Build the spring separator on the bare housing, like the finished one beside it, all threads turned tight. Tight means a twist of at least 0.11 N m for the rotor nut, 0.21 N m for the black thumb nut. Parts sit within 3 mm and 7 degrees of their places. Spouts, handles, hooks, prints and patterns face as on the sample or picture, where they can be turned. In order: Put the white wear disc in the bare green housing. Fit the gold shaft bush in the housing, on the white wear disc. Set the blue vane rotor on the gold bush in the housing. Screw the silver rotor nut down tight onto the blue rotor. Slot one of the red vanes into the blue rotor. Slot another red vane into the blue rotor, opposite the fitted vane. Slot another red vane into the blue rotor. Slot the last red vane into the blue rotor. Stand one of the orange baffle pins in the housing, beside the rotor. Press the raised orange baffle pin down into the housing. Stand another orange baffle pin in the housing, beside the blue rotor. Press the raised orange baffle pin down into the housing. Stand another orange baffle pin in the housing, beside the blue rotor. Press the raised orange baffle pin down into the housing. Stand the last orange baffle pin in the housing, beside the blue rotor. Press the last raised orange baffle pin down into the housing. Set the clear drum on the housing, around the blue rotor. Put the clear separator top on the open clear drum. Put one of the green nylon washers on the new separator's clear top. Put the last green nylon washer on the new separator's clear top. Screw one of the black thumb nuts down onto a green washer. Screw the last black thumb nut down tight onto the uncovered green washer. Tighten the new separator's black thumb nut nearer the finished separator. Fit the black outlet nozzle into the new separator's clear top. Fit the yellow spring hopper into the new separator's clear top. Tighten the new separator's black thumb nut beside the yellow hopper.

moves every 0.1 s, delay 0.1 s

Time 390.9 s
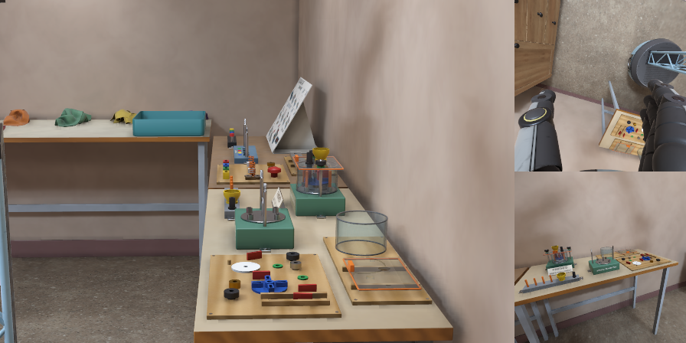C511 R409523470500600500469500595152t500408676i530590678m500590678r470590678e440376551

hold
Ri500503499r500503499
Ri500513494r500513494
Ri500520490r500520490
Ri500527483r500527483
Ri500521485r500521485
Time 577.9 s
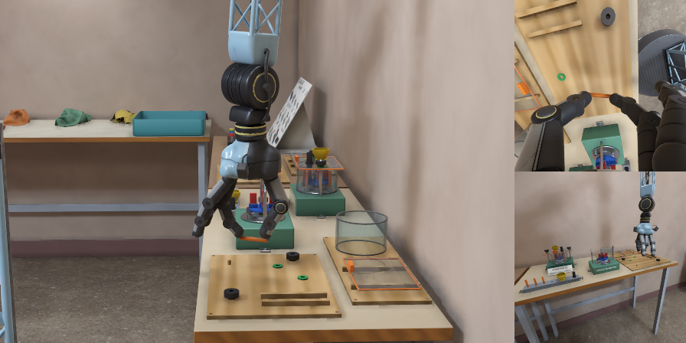C511 R498601591501600504402500522031t500472677i530600673m500527678r470603673e500418601

R500528499
R501515500498500500500
hold
hold
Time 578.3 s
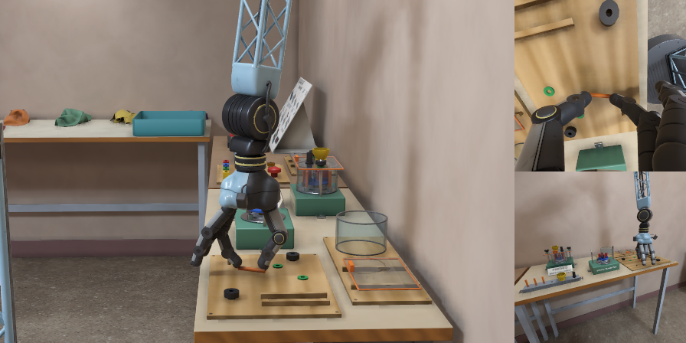C511 R498611590500600501402500522031t500472677i530600673m500527678r470603673e503426607

hold
R499503501499500499500e503505509
R499505500499500498500e506509518
R499504500e505507515
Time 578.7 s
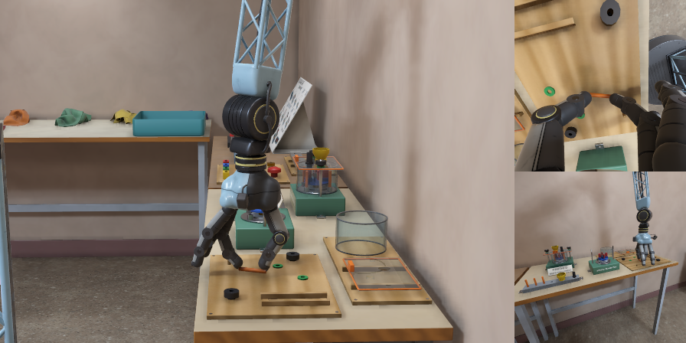C511 R498612591501600500402501522031t500472677i530600673m500527678r470603673e505428610

R500501501500500499500e503504510
R500500499e501501503
Re500499500
hold
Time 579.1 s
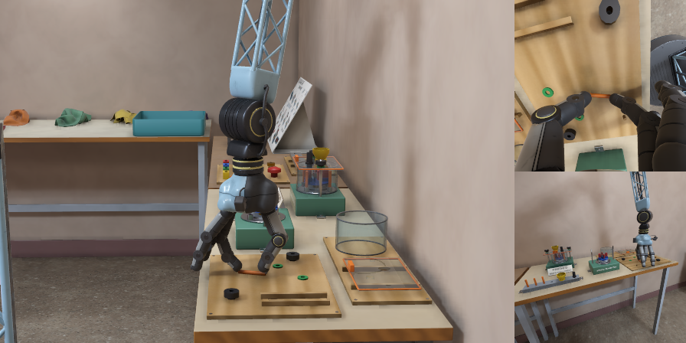C511 R498612591502600500402502522031t500472677i530600673m500526678r470603673e505429612

hold
Rm500492498r500499500
Rt500503498i500507497m500495498r500505497
Rt500499499i500517490m500500499r500515490
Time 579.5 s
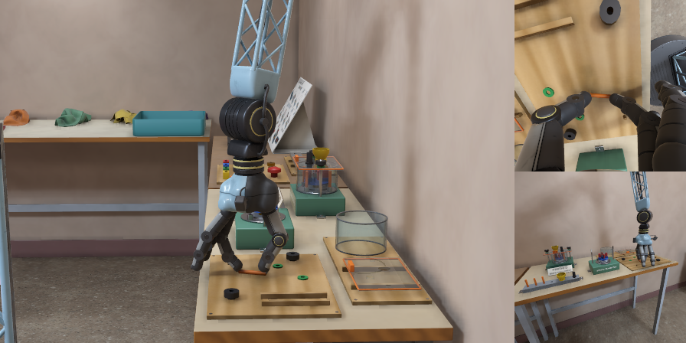C511 R498612591502600500402502522031t500472676i530602673m500526678r470603672e505429612

Rt500496500i500516489m500503500r500519487
Rt500496500i500516489m500504500r500515488
Ri500511492r500509492
hold
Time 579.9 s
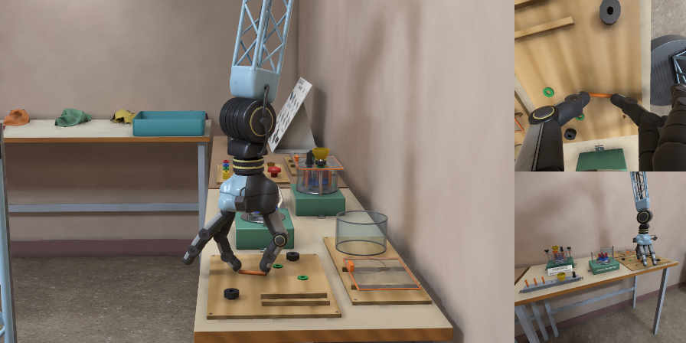C511 R498612591502600500402502522038t500469676i530622659m500530678r470622659e505429612

hold
hold
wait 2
R500495500
R499490500
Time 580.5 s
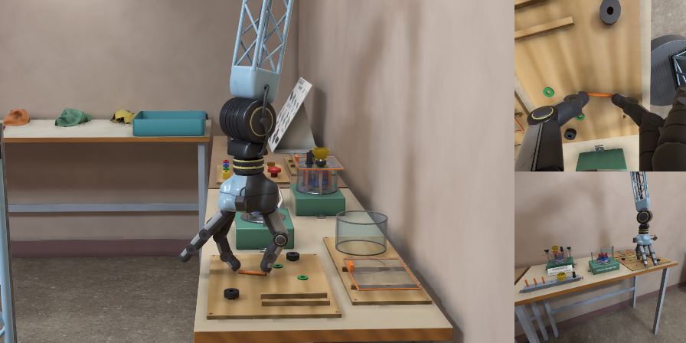C511 R498612591502600500402502522039t500468676i530624657m500530678r470624657e505428612

R500483500
R499480501
R500486501
R499495501
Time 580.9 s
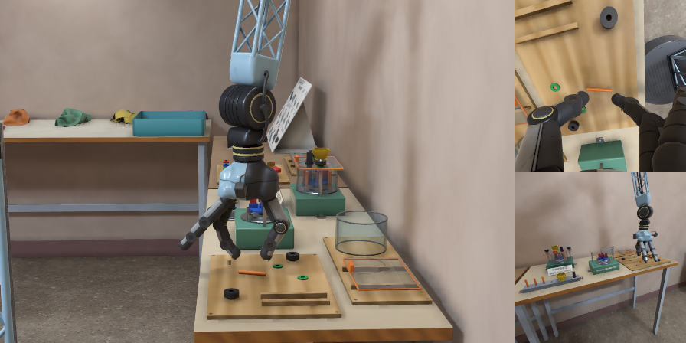C511 R498605591502600499402503522039t500468676i530624657m500530678r470624657e505422613

R500500500
hold
Rt500499500
Rt500491503m500508503
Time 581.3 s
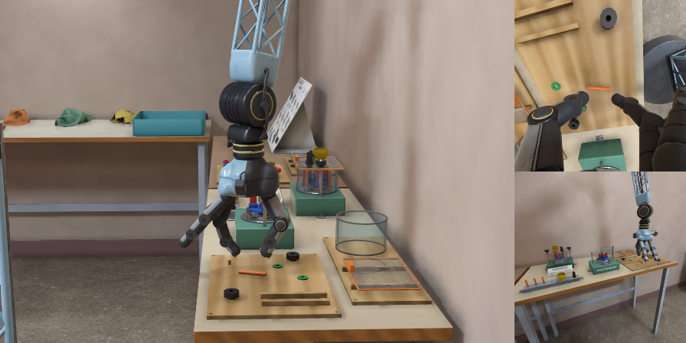C511 R498605591502600500402502522039t500468676i530624657m500530678r470624657e505421612

Rt500472506m500528505
Rt500453503m500547502
Rt500450497m500547497
Rt500466495m500533495
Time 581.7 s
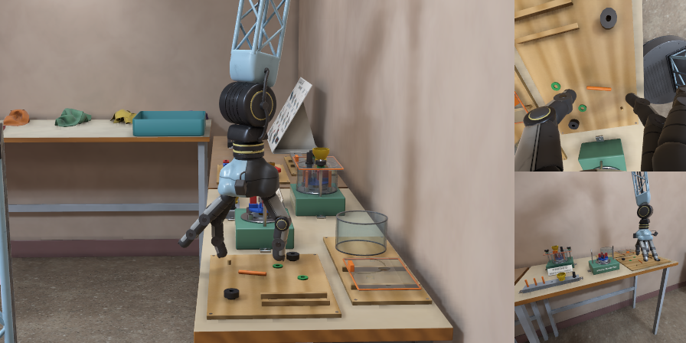C511 R498605591502600500402502522124t500427681i530624657m500574682r470624657e505421612

hold
Rt500490496
hold
Rt500498499m500499500
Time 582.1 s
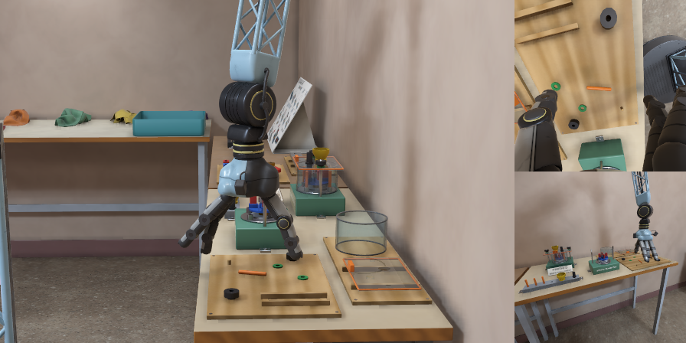C511 R498605591502600500402502522152t500409676i530624657m500590678r470624657e505421612

R499497500500502500500t500504500m500495500
R499496500501504500500t500508500m500492500
R499496501501508500500t500510500m500491500e495495486
R498499500502511499500t500510499m500490499e495497485
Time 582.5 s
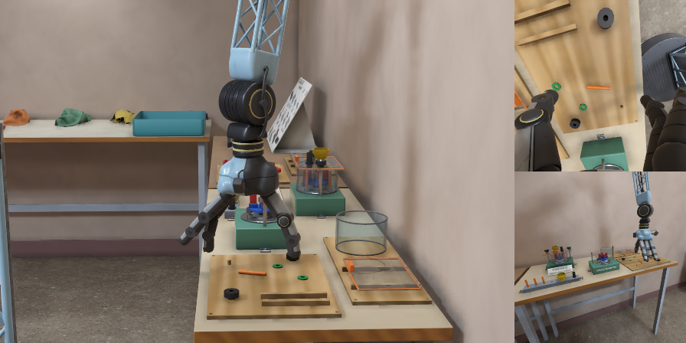C511 R498604591502600500404502528142t500416676i530624657m500581679r470624657e504420610

R498501501502514499500t500509499m500490499
R497503501502517499500t500507500m500490500
R497503501503518499500t500506500m500490500
R497503500503518499500t500507500m500489500
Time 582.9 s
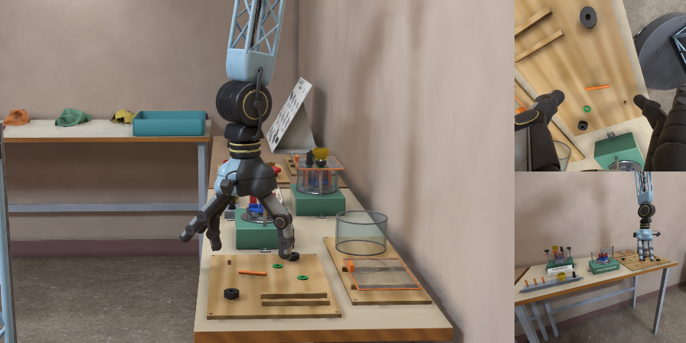C511 R497605591504600503413502549120t500425676i530624657m500568678r470624657e502420604

R498503500503519499500t500507500m500489500e492502479
R498504501503519499500t500508500m500489500
R498504501502519498500t500508500m500489500e494505485
R498503500502519498500t500508500m500489500e495504488
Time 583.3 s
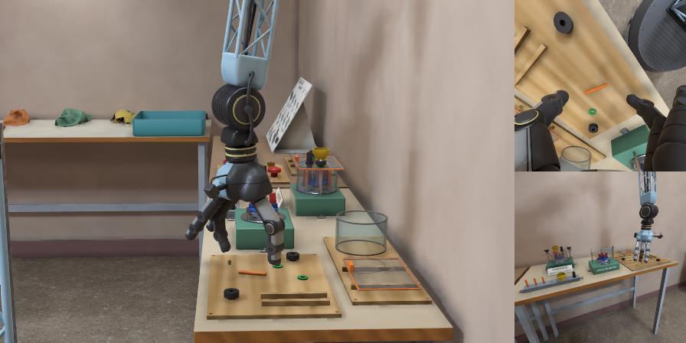C511 R496606591507600505430502571098t500434676i530624657m500555678r470624657e499421597

R498503500502519498500t500509499m500489495
R498503501502518497500t500509500m500489490
R497504501502519497500t500509500m500489486
R498504501502519497500t500509500m500490487
